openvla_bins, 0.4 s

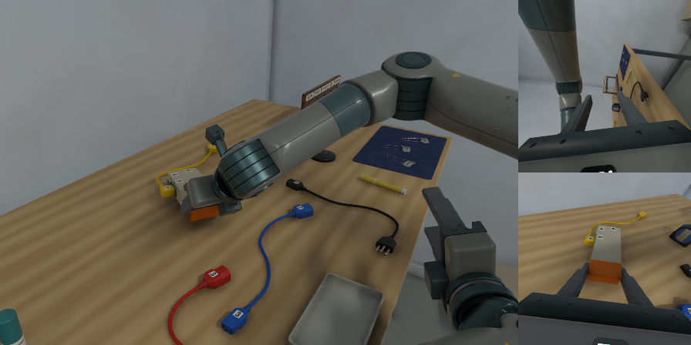R -113 67 818, -37 28 88, 89 -17 43, 71. L 266 64 606, 10 -45 89, 23 88 42, 60. Camera 478, 4 -89 -45

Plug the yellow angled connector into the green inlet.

128 137 132 129 128 128 121 128 128 128 128 128 128 120
